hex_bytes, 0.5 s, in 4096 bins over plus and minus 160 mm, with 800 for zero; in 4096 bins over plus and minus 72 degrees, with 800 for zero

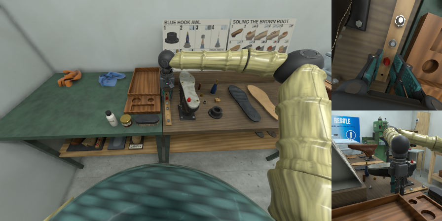R 6 468 536, 1 100 0, -100 1 -4, 29. Camera 501, 0 75 66, 100 0 0

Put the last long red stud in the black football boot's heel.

8007FB815800800800FFF
